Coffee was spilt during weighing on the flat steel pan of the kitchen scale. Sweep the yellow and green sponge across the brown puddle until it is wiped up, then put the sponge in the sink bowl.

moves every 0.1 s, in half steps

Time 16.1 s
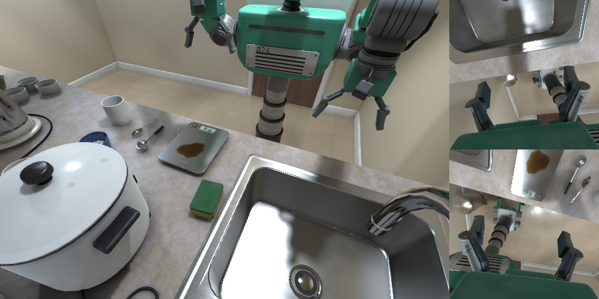C544 R490549403500600500407500537116e458490482 L571572348500600500407500538116e609487419

R501498502 L501498502
B503504504
B510514512
B519527523
L514502492 B526539533
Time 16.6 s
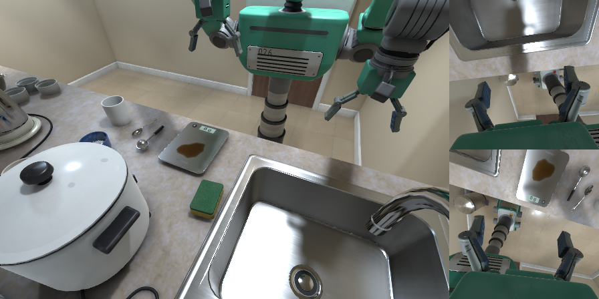C544 R496549394501600499406501533116e462490473 L580571342501600499406501533116e615487414

B531546539
B532547540
R512494502 B528541536
B522531528
B513516516
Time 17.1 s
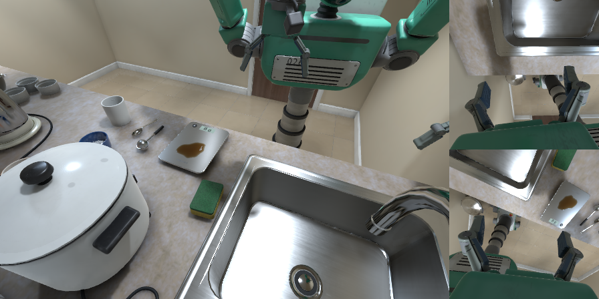C544 R528549365499600501402499522116e481490439 L617573323499600501402499522116e641487400

hold
hold
hold
hold
hold
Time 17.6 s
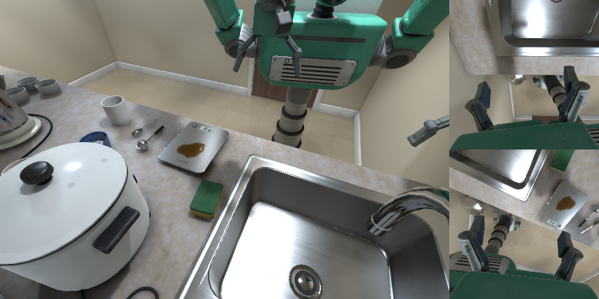C544 R524549365501600500402501521116e480490437 L614571324501600500402501521116e640487400

hold
hold
hold
hold
hold
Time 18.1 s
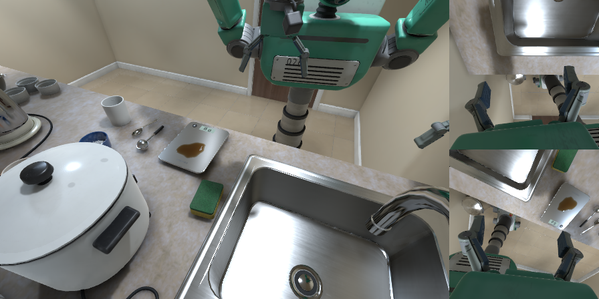C544 R527549364500600500402500521116e482490436 L616572323500600500402500521116e642487399

R485514489500500500470 B500500500
R471534475500502500500
R455556458500504500500
R446568446
R439576440500504500500
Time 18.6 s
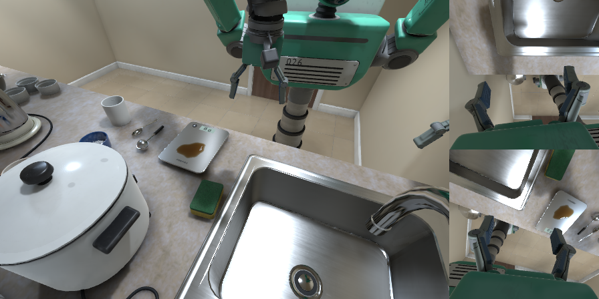C544 R517562354500600501403500523087e479494431 L616572323500600500402500521116e641487399

R437576441498504501500e477550449
R437576441498506501500
R438576443
R439576440498504501500
R439574440498504501500
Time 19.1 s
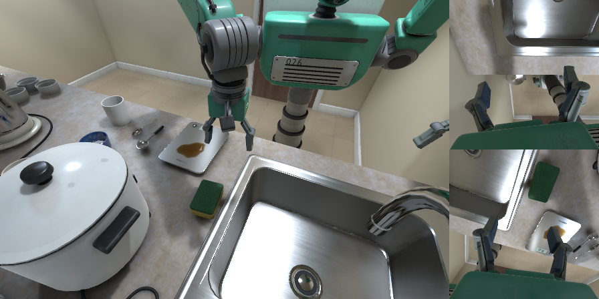C544 R500583338500600501404500527086e475507418 L616572324500600500402500521116e641487400

R440574442498504501500
R443572445498504501500e493568451
R453558454498504501500
R468540468
R485518484
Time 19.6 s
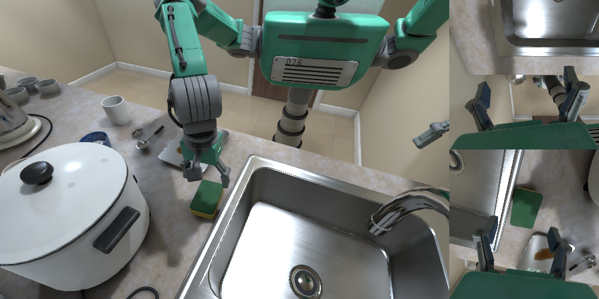C544 R488598326500600501405500530086e473521408 L616572323500600500402500521116e642487400

R497502497
hold
R503494503498502501500
hold
hold
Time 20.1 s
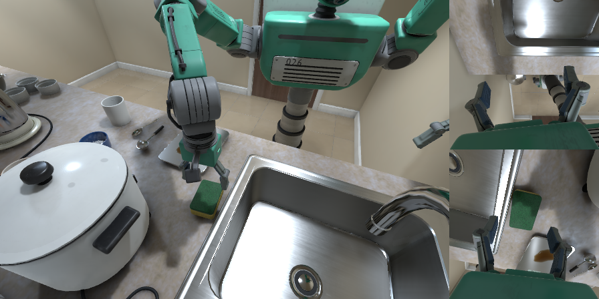C544 R488598326500600500405500531086e473521408 L616572324500600500402500521116e642487400

hold
hold
R503494503
R504492505
hold
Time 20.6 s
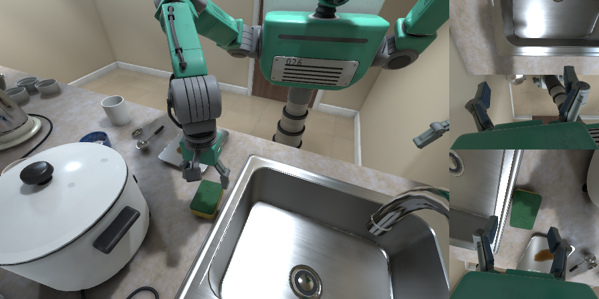C544 R488598326500600500405500531086e473521408 L616572324500600500402500521116e642487400

hold
hold
R503522501
R502548499500498500500
R502566499
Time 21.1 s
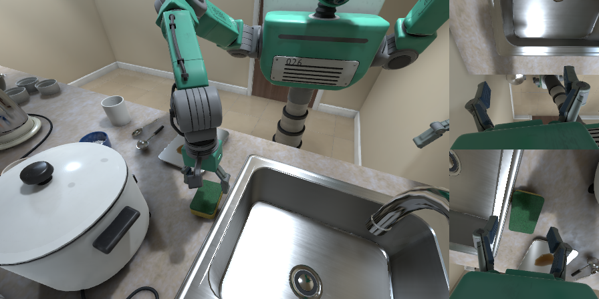C544 R488604326500600500405500530086e473523407 L616572324500600500402500521116e642487400

R502566499 L503498501
R503558501e499538481
R503546503e498534484
R501524504
hold
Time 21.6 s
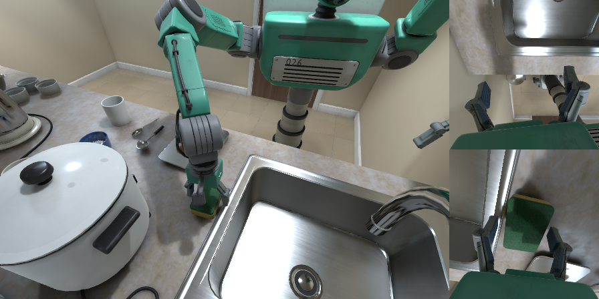C544 R488617326500600500405500530086e473530404 L616572323500600500402500521116e642487400

hold
R503494501500500500460
R503496501500500500460
R503498501500500500460
hold
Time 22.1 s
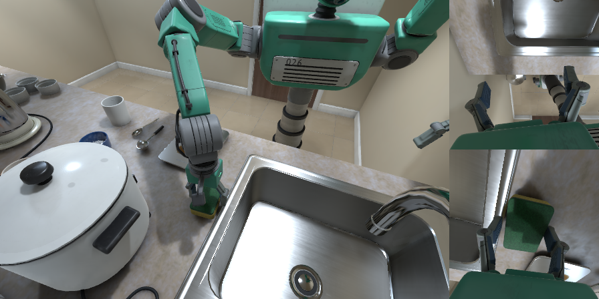C544 R488617326500600500405500530064e473530403 L616572324500600500402500521116e642487400

R501496502500500500465
hold
hold
hold
R501474504500500500496
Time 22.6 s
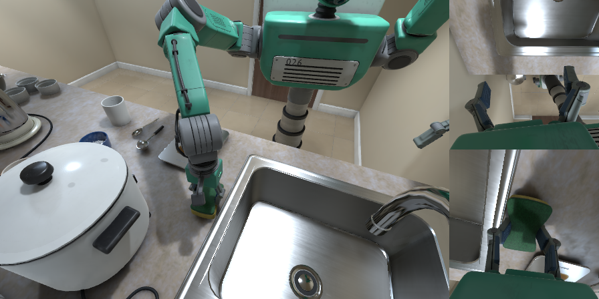C544 R488617326500600500405500530042e473530403 L616572324500600500402500521116e642487400

R501450508
R498434533499504503500
R494440565499506503500
R488464593500508500500e455450565
R486492609500510500496e449462570
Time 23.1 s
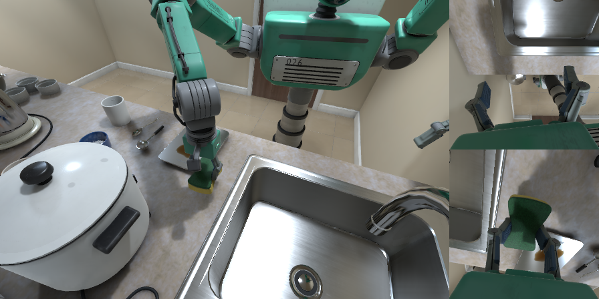C544 R486605340500600499406500534039e468518414 L616572324500600500402500521116e642487400

R484508614502512499509
R486508609502512499500
R489506591502508499500
R494504565503506501500
R498500533
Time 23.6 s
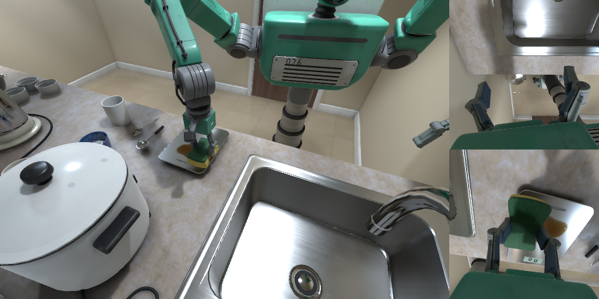C544 R483607361500600499409500541042e458510431 L616572324500600500402500521116e642487400

hold
R503498501500500500497
hold
R503496503
Re494508496
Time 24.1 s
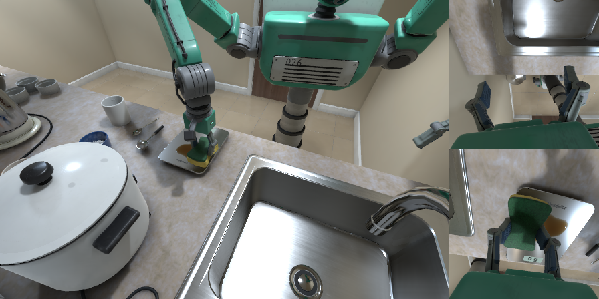C544 R483607363500600500409500541041e458509432 L616572324500600500402500521116e642487399

hold
hold
hold
hold
R501508502500498500500
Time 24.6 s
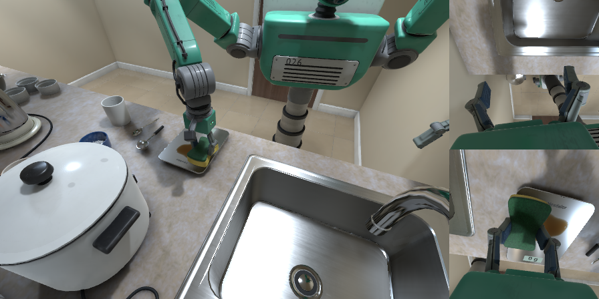C544 R483607363500600500409500541041e457510432 L616572324500600500402500521116e642487399

R503528501500496500500
R490534506500496500500
R469524515
R453508523
R444502527
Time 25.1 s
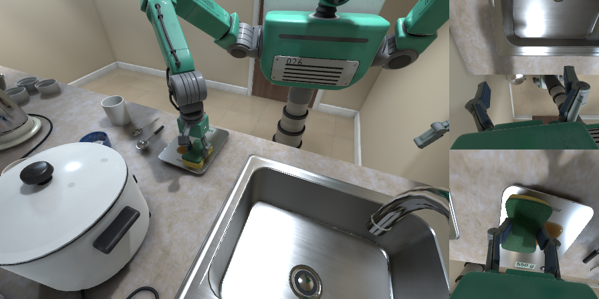C544 R477613365500600500408500539042e454513433 L616572324500600500402500521116e642487399

R444500527
R443500525
R444502527
R444502527
R453502532
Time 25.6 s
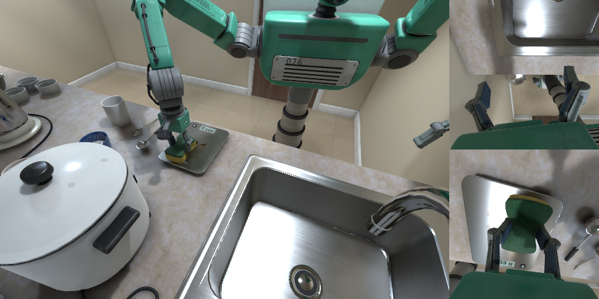C544 R462613371500600499408501539042e448514442 L616572324500600500402500521116e642487399

R466500539
R486500546
R507502549
R526502539
R544500519
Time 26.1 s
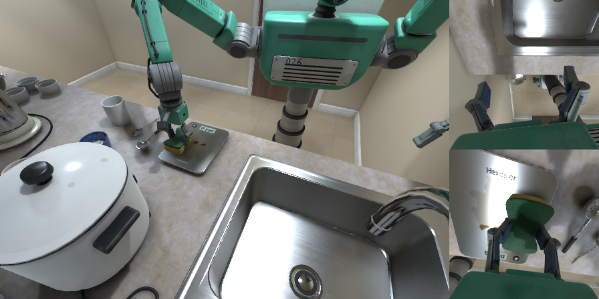C544 R462613381500600499408500539042e445513451 L616572324500600500402500521116e642487399

R554500500
R559502487
R562502482
R561500480
R560500478
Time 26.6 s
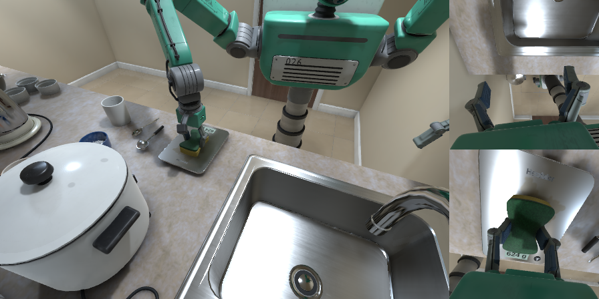C544 R476613377499600500408499539042e453508442 L616572324500600500402500521116e642487399

R560502478
R556502479
R551500482
R538500487
R521500494
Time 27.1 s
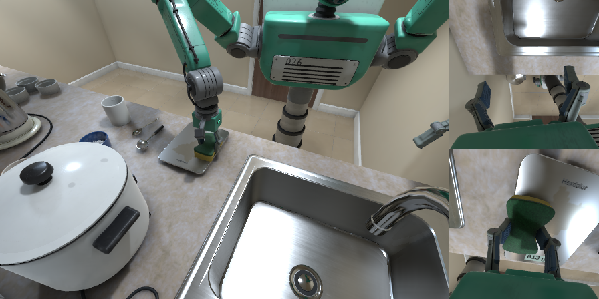C544 R487614372499600500408499539042e460506433 L616572324500600500402500521116e642487399

hold
hold
R504478500
R509454496501500497500e494496513
R529438475e509492501
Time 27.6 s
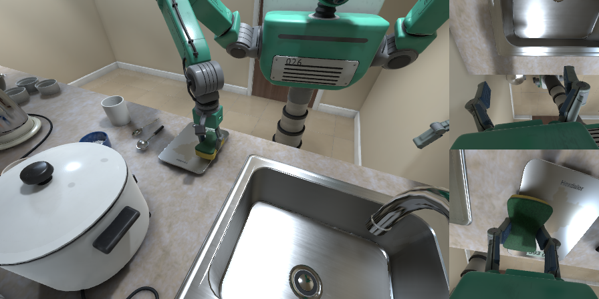C544 R488610371500600500408500539041e460505435 L616572323500600500402500521116e642487399

R551438456e529492475
R570458437e549498446
R580482427e559508427
R583496423e563518421
R583496423
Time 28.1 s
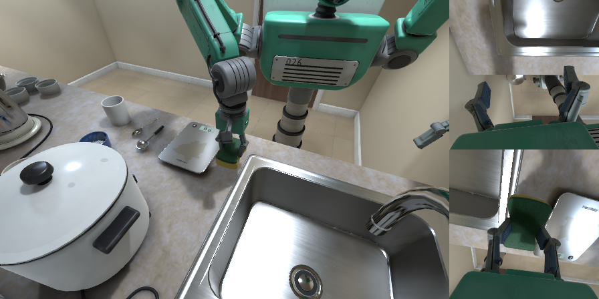C544 R507602353500600501408500539041e473505422 L616572323500600500402500521116e642487399

R582496424
R583496423
R583500423
R583504423e568550434
R580516425
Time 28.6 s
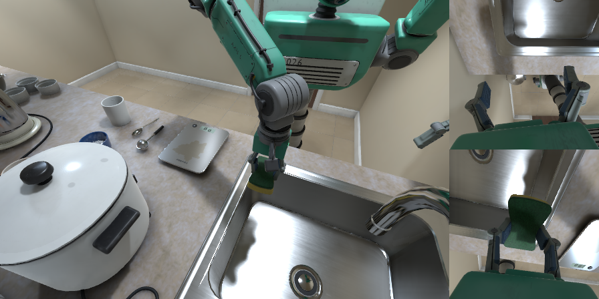C544 R528602333500600501408500539041e491513405 L616572323500600500402500521116e641487400

R575532429
R564556440
R552576451
R532594468
R519604482e523582467
